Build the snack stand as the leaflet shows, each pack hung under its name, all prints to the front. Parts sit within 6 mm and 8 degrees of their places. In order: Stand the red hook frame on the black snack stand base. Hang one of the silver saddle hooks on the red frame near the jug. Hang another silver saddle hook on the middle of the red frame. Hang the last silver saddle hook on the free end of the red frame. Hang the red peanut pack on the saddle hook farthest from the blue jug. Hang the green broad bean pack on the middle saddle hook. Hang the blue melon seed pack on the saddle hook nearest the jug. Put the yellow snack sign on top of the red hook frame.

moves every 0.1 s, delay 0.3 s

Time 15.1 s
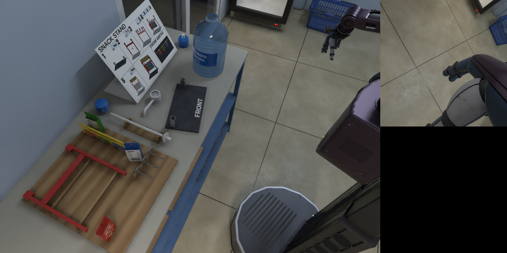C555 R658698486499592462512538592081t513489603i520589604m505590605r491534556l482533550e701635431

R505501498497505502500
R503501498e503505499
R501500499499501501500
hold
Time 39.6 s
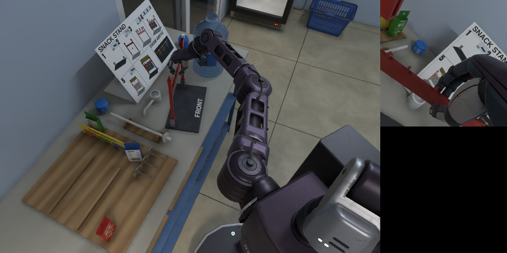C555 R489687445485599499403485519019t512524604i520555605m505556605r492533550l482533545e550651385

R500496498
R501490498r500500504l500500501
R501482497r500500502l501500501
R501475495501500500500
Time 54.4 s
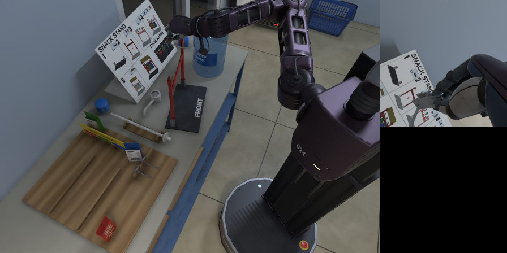C555 R488652452474585546407465513000t512534604i520544605m505545605r491536547l482535543e585621452

R503526508497500494500
R501519502
R500510498
R500503498t502513495r500501500
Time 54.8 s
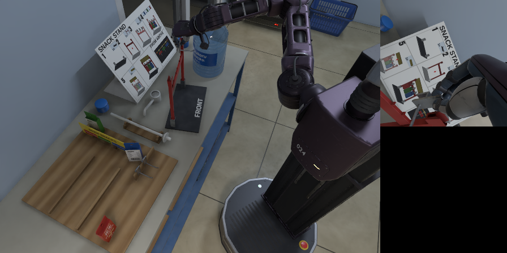C555 R493668462493593537402487516000t512534604i520544605m505545605r491536547l482535543e584619452

hold
hold
R500500498501500500500
R500502498
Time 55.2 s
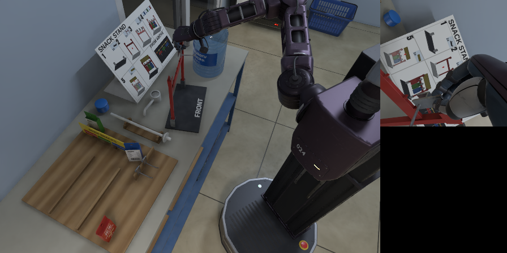C555 R493671462494593537402487516000t512534604i520544605m505545605r491536547l482535543e584620452

R500504497501500499500
R499506497
R499507498
R500508498
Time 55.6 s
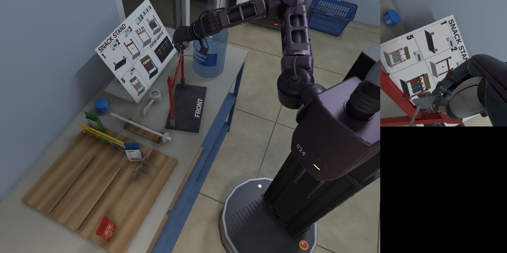C555 R493671462494592538402487516000t512534604i520544605m505545605r491536547l482535543e584620452

R500508498
R500508498
R500510498
R500510498
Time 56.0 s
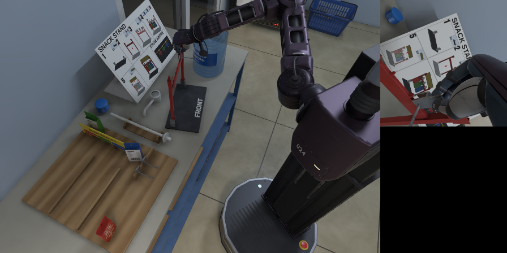C555 R493675461494592538402488516000t512534604i520544605m505545605r491536547l482535543e583621453

R499509499e498508502
R499507499
hold
hold
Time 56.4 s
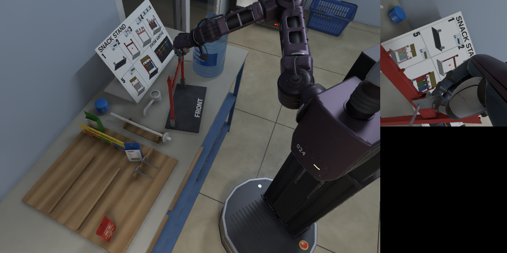C555 R493679461494592538402488515000t512534604i520544605m505545605r491536547l482535543e582624453

hold
Rt501507498i499497499m500496498
Rt499500500i500499500m500499500
Rt500498500i500502500m500502500
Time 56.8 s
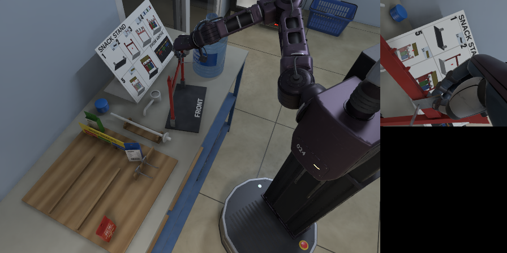C555 R493680461494592538402488515000t512534604i520544605m505545605r491536547l482535543e582624453

Rt500496500i500504500m500504500
Rt500492499i500511500m500510499r500500501l500500501
Rt501492500i500509500r500498505l501498502
Rt501495500i500506500m500506500r500499503l500498504
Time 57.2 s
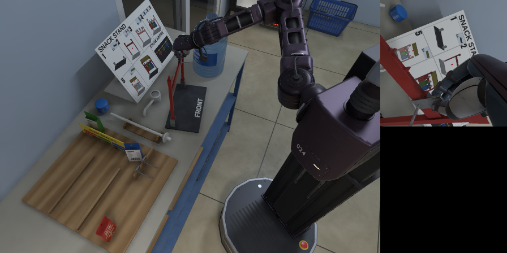C555 R493680461494592538402488515004t512531604i520547605m505548605r491536547l482535543e582624453

Rr500498505l500499503
Rr500499504l500500502
Rl500501503
R500497498
